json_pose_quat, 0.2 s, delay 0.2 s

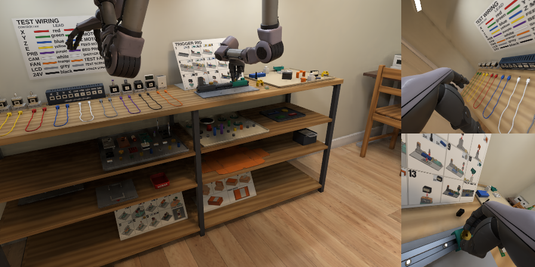R 433 -428 910, 1 1 -100, 44 -90 -1, 19, tips 15 30 124, 22 65 125, 5 63 125, -11 40 59, -27 39 53. L 472 334 1141, 12 23 -97, -62 -74 -25, 96, tips 15 12 123, 26 -105 124, 5 -106 125, -16 -106 122, -40 -102 103. Base. Camera -711 622 1236, 75 -52 -39, -59 -81 -5
{"right": {"position": [0.433, -0.428, 0.910], "rotation": [0.004, -0.974, -0.226, -0.004], "gripper": 0.019, "thumb": [0.015, 0.030, 0.124], "index": [0.022, 0.065, 0.125], "middle": [0.005, 0.063, 0.125], "ring": [-0.011, 0.040, 0.059], "little": [-0.027, 0.039, 0.053]}, "left": {"position": [0.472, 0.334, 1.141], "rotation": [0.129, -0.933, 0.335, -0.017], "gripper": 0.096, "thumb": [0.015, 0.012, 0.123], "index": [0.026, -0.105, 0.124], "middle": [0.005, -0.106, 0.125], "ring": [-0.016, -0.106, 0.122], "little": [-0.040, -0.102, 0.103]}, "base": [0.000, 0.000, 0.000]}

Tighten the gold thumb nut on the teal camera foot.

{"right": {"position": [0.436, -0.429, 0.910], "rotation": [0.002, -0.990, 0.144, -0.001], "gripper": 0.004, "thumb": [0.016, 0.040, 0.121], "index": [0.022, 0.062, 0.124], "middle": [0.005, 0.059, 0.123], "ring": [-0.011, 0.041, 0.057], "little": [-0.027, 0.040, 0.051]}, "left": {"rotation": [0.128, -0.933, 0.336, -0.017]}}
